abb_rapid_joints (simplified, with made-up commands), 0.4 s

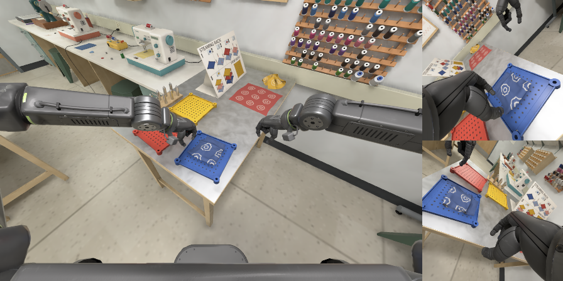R joints 102 65 -110 120 75 -45 24, 487 -193 153, 0 0 -100, 80 60 0, 17, tips 12 18 104, 12 60 105, 6 36 62, -8 34 55, -18 33 50. L joints 110 45 -119 121 67 -40 46, 473 81 153, 0 0 -100, -74 68 0, 17, tips 13 -18 104, 12 -60 106, 6 -36 63, -9 -34 55, -18 -33 50. Torso joints 699. Base. Head 0 50. Camera 129 -1 565, 64 0 -77, 0 -100 0
T_ROB_R: MoveAbsJ [102.5,64.7,-110.4,119.9,75.4,-44.6,24.4], v10, fine, tool0;
T_ROB_R: g_MoveTo 17.2;
T_ROB_R: Set_thumb [12.4,18.4,104.3];
T_ROB_R: Set_index [12.4,60.2,105.1];
T_ROB_R: Set_middle [5.5,36.3,61.9];
T_ROB_R: Set_ring [-8.3,34.1,55.2];
T_ROB_R: Set_little [-18.0,32.9,50.1];
T_ROB_L: MoveAbsJ [110.0,45.1,-119.5,121.3,67.5,-39.8,45.5], v10, fine, tool0;
T_ROB_L: g_MoveTo 17.2;
T_ROB_L: Set_thumb [12.7,-18.5,104.4];
T_ROB_L: Set_index [12.4,-60.1,105.8];
T_ROB_L: Set_middle [5.6,-36.3,62.6];
T_ROB_L: Set_ring [-8.7,-34.1,55.3];
T_ROB_L: Set_little [-18.1,-33.0,49.8];
Set_torso [699.2];
Set_base [0.0,0.0,0.0];
Set_head [0.1,50.1];

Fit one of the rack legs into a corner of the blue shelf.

T_ROB_R: MoveAbsJ [102.4,64.5,-110.4,119.5,75.6,-44.5,24.2], v80, fine, tool0;
T_ROB_R: g_MoveTo 17.0;
T_ROB_R: Set_thumb [12.6,18.4,104.4];
T_ROB_R: Set_index [12.2,60.0,105.1];
T_ROB_R: Set_middle [5.5,36.2,62.2];
T_ROB_R: Set_ring [-8.3,34.1,55.3];
T_ROB_R: Set_little [-17.5,32.5,49.4];
T_ROB_L: MoveAbsJ [109.9,44.9,-119.5,121.0,67.6,-39.7,45.3], v80, fine, tool0;
T_ROB_L: g_MoveTo 17.5;
T_ROB_L: Set_thumb [12.3,-19.0,104.3];
T_ROB_L: Set_index [13.0,-60.6,105.4];
T_ROB_L: Set_middle [5.6,-36.4,62.8];
T_ROB_L: Set_ring [-8.7,-34.1,55.5];
T_ROB_L: Set_little [-17.4,-33.3,49.3];
Set_base [22.9,106.0,-12.3];
